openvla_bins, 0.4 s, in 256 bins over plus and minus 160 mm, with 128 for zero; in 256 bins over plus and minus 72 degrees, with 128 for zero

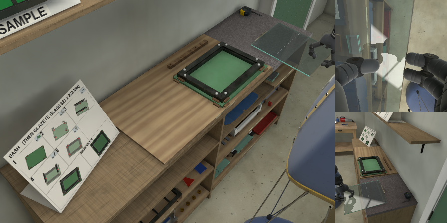R 844 -286 1824, -13 58 80, 72 61 -32, 41, tips 0 -31 159, 15 32 161, -15 33 161. Base. Camera 1124, 0 -69 -73

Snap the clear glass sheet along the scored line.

110 113 136 128 128 128 62 128 128 128 128 127 127 128 127 128 128 128 128
